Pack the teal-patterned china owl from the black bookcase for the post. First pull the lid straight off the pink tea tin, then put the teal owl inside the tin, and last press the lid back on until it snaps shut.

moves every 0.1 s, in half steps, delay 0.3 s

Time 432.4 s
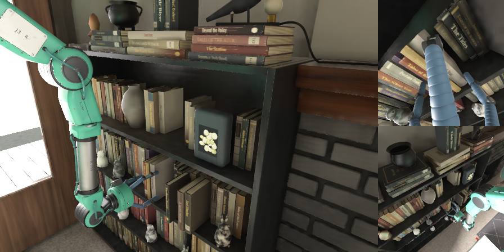C521 R463658481565506576576500435128e416526426

hold
R499498502
R500500500
hold
hold
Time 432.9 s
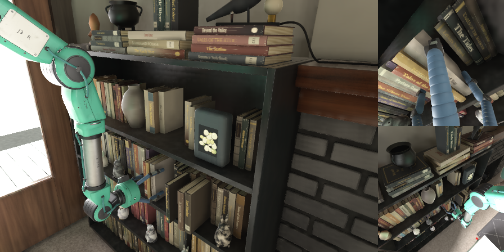C521 R468658488564506576576500435107e417525427

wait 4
R499486497501500498500
R495474493504500497500
R485470482
R474480472
R473492469
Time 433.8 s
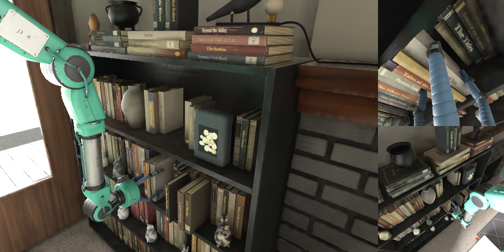C521 R468658487565507576576500435105e416525427

R479492475
R489492487
hold
hold
hold
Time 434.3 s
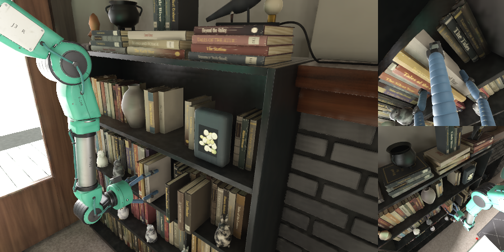C521 R462654481565506576576500435105e415522425

hold
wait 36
R496494495
R479492475
R461492454
R450494438
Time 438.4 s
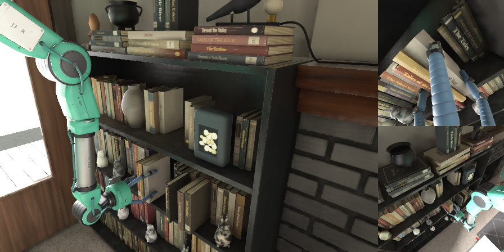C521 R462654480565506576576500435105e415522425

R445494433
R442494432
R443490433
R448482433
R457466438
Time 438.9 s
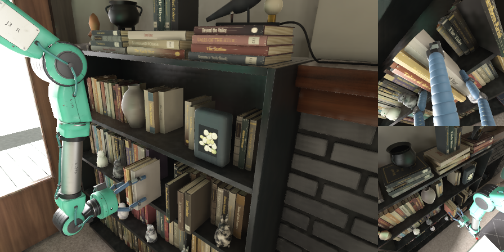C521 R450654466564506576576500435105e413523423

R479440454
R504416472
R517400482
R520398484
R521398486
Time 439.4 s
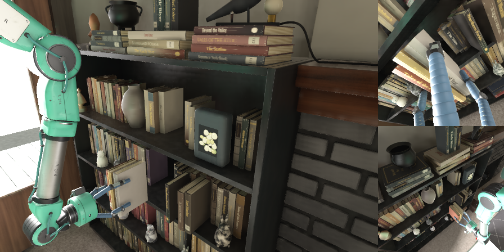C521 R439645451564507576576500436105e412518418

R521398486
R522398485
R521398486
R521398486
R521400486
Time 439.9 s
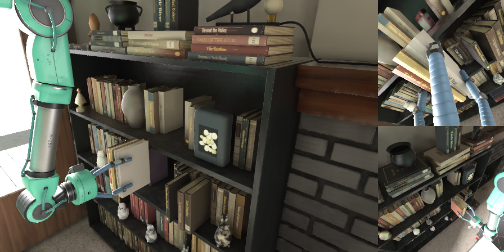C521 R444621447564507576576500436105e415491408

R521398486
R521398486
R524398490
R530406498
R544434524
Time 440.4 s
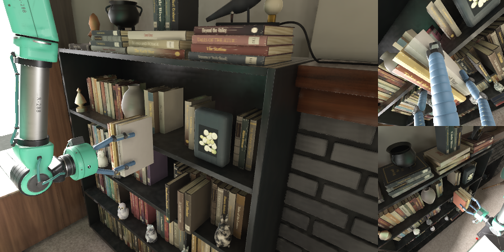C521 R450593442564507576577500436105e413463395

R554464550
R557488566e512504532
R558496566e517512536
R557500566e514516533
R557500567e513516530
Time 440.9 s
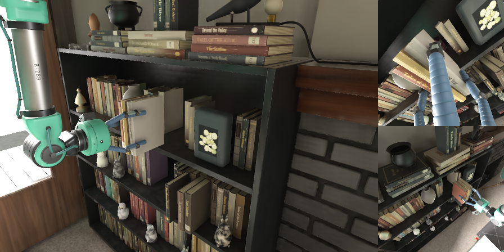C521 R461577448565506576576500435105e408445388

R555496567
R557498567
R557498567
R556498565
R551496560
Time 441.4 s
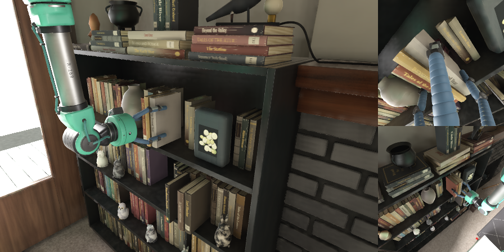C521 R475578465565506576576500435105e411447396

R545498552
R534500542
R525504530503500499500
R513512514
R504516505502500501500
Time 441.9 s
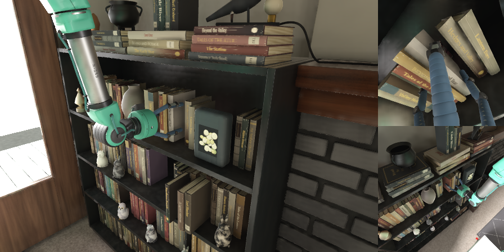C521 R491580483565506576576500435105e415452403

R500510500
R500502500
R500502500500500500500
hold
hold
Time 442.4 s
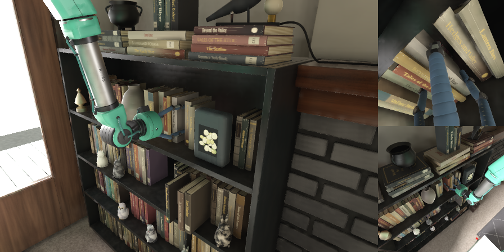C521 R493583486565506576576500435105e417456406

hold
hold
hold
hold
hold
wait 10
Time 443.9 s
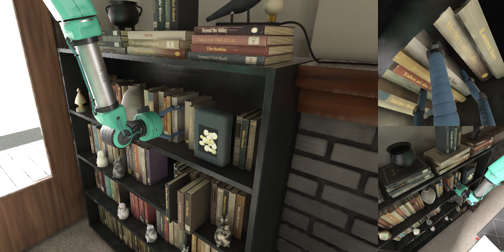C521 R493583486564506576576500435105e418456406

hold
hold
hold
hold
hold
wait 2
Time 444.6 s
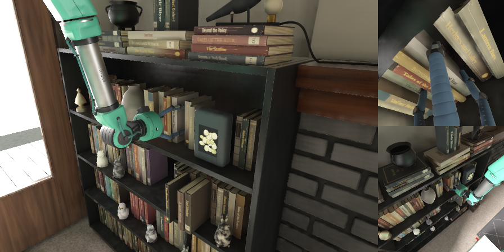C521 R493583486565505576576500435105e418456406

hold
hold
hold
hold
hold
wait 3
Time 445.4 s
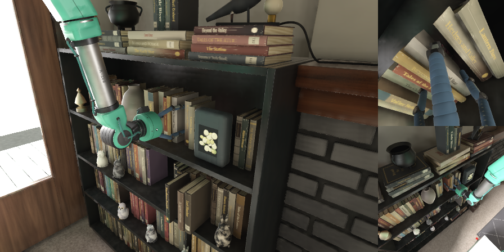C521 R493583486565505576576500435105e418457406

hold
hold
hold
hold
hold
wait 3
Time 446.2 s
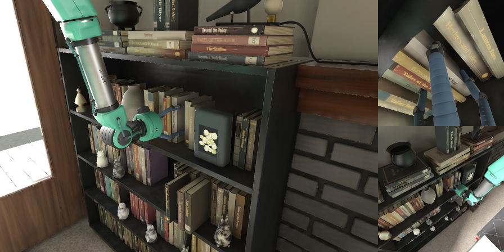C521 R493583486565505576576500435105e418457406

hold
hold
hold
hold
hold
hold
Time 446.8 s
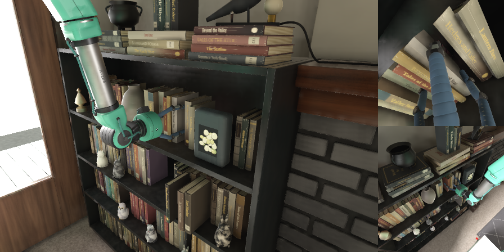C521 R493583486564505576576500435105e418457406

hold
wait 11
R500502500497500501519
hold
R501500498
hold
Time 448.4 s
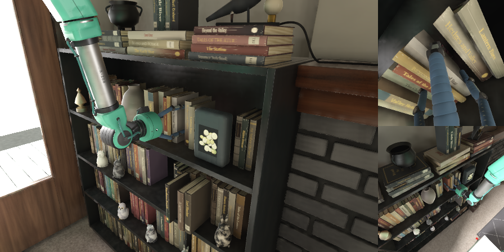C521 R493583486565505576576500435105e418457406

R501500498
R497498496
R484498480
R468498462
R461498454503500499500
R458500452
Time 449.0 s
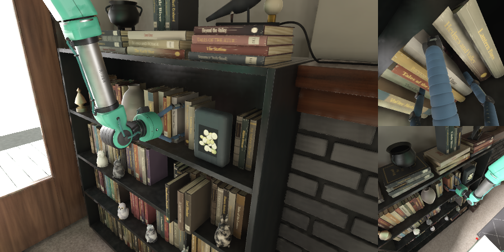C521 R493583486565506576576500435125e418456405

R449500443
R440498431
R435500423
R434506421501500498460
R442528427501500498460
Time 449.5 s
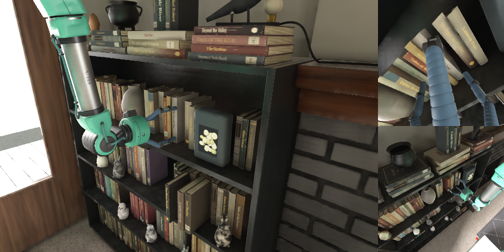C521 R482583473565506576576500435125e415454401

R454554438501500498460
R474584456
R490600476500500500460
R501608487500500500460
R502608488500500500479
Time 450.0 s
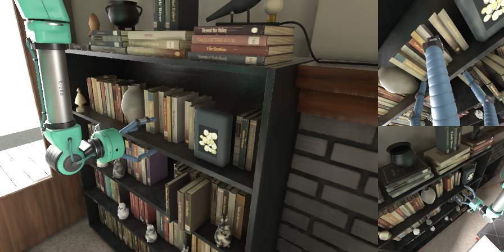C521 R466589453565505576576500435120e416457395

R502606488
R501608489
R503606490499502502500
R501600489
R503588490
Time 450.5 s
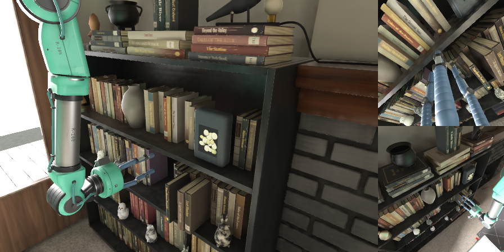C521 R465615448564504576576500436059e427487398

R503576490
R501560494
R500544496
R499522497e511520504
hold
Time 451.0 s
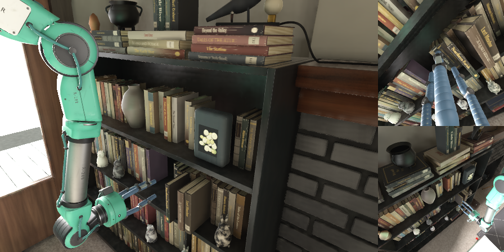C521 R466643446565504576576500435059e433514399

R502500501
hold
hold
hold
R520514488
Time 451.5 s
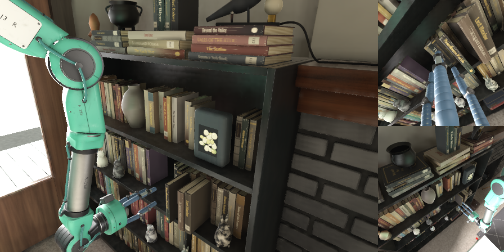C521 R466649445565505576576500435059e434520399

R543530476
R551538469
R548534474
R545528488
R540518502
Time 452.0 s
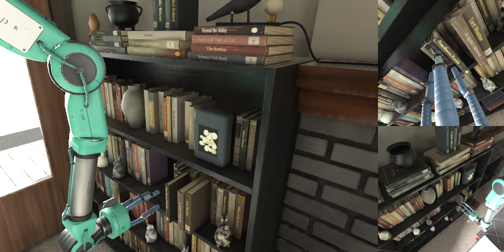C521 R471653443565505576576500435059e438523395

R532508517
R529502527
R527500531
R521500528499500502463
R514500517
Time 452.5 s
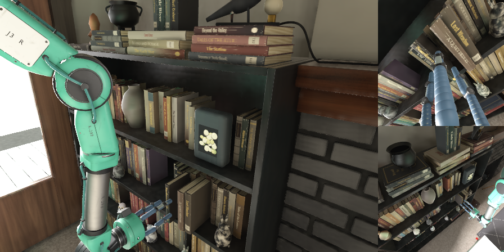C521 R482659441565505576576500435059e443529389

R502500505
R497500501
hold
hold
R500500500
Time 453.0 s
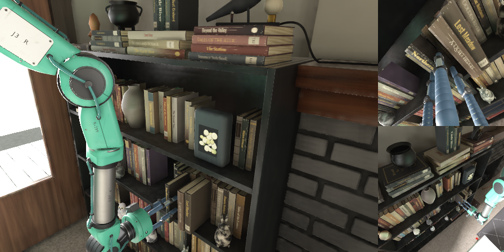C521 R487659447565505576576500435049e443528393

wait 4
R500502500
hold
hold
R493490492
R484480480
R474478465501500498500
R463488459
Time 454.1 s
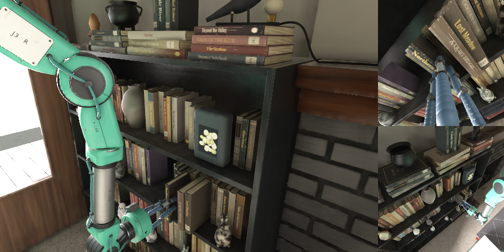C521 R486659447565505576576500435031e443528393

R450492475
R439494499
R432498533
R427500558
R426498569
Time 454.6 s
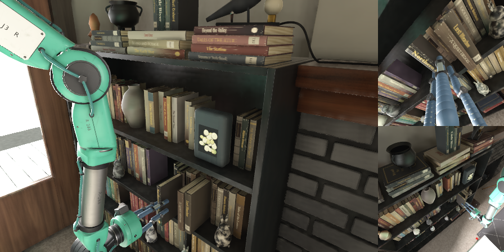C521 R478656439565506576576500435031e442525389

R424498568
R425498566
R426498569
R434498571
R445498570
